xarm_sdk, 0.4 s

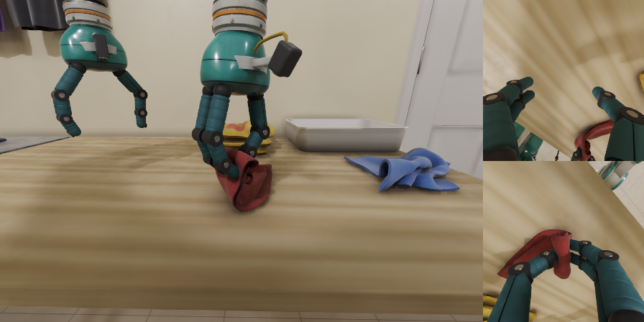R 444 8 844, -2 4 -100, -65 76 5, 5, tips 0 -11 144, 12 12 146, -12 12 146. L 561 236 883, 0 -1 -100, 72 -69 1, 91, tips 0 54 146, 12 -54 147, -12 -54 147. Base. Head 0 17. Camera 185 0 927, 96 0 -30, 0 -100 0
right.set_servo_cartesian([444.2, 8.5, 844.3, 177.3, 0.4, -139.4])
right.set_gripper_position(37)
right.move_thumb(0.0, -10.6, 144.2)
right.move_index(11.5, 12.1, 145.9)
right.move_middle(-11.5, 11.8, 145.8)
left.set_servo_cartesian([561.5, 236.4, 883.1, 179.5, 0.3, 46.0])
left.set_gripper_position(613)
left.move_thumb(0.0, 54.3, 145.9)
left.move_index(11.5, -53.7, 146.9)
left.move_middle(-11.5, -53.7, 147.0)
base.move(0.0, 0.0, 0.0)
head.move(0.0, 17.2)

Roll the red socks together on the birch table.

right.set_servo_cartesian([432.7, 21.0, 839.0, 175.9, 0.2, -143.8])
right.set_gripper_position(0)
right.move_thumb(0.0, -4.8, 142.0)
right.move_index(11.5, 7.4, 143.9)
right.move_middle(-11.5, 7.8, 143.7)
left.set_servo_cartesian([561.5, 236.5, 883.1, 179.5, 0.3, 46.0])
left.set_gripper_position(617)
left.move_thumb(0.0, 54.6, 145.9)
left.move_index(11.5, -53.7, 146.8)
base.move(0.1, 0.0, 0.0)
